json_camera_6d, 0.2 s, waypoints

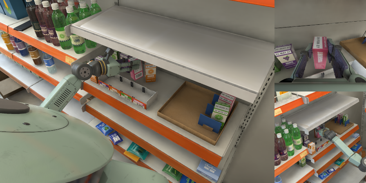R -19 -136 934, 83 -22 52, 55 54 -64, 37. Base. Camera 1417, -4 -75 -67
{"arm": {"position": [-0.019, -0.136, 0.934], "rotation": [0.139, -0.813, -0.566, 0.546, 0.540, -0.641], "gripper": 0.037}, "base": [0.000, 0.000, 0.000]}

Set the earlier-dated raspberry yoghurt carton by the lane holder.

{"arm": {"position": [-0.051, -0.153, 0.968], "rotation": [0.142, -0.841, -0.523, 0.676, 0.468, -0.569], "gripper": 0.035}, "base": [0.000, 0.000, 0.000]}
